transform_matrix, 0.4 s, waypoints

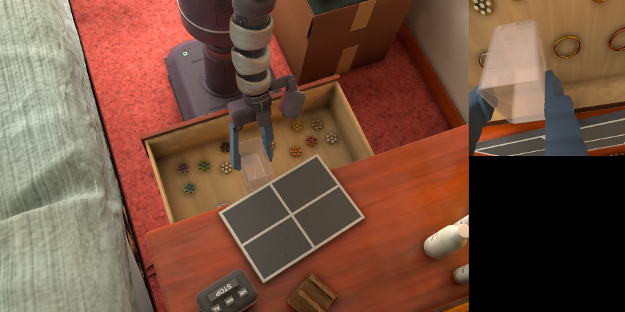R 601 -81 160, 47 1 -88, 1 100 1, 73. Camera 1045 -329 1364, -36 13 -92, 33 94 0
matrix: -0.884 0.007 0.467 0.601 0.011 1.000 0.007 -0.081 -0.467 0.011 -0.884 0.160; gripper: 0.073

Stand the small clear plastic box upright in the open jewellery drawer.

matrix: -0.869 0.006 0.495 0.616 0.003 1.000 -0.006 -0.082 -0.495 -0.003 -0.869 0.115; gripper: 0.067
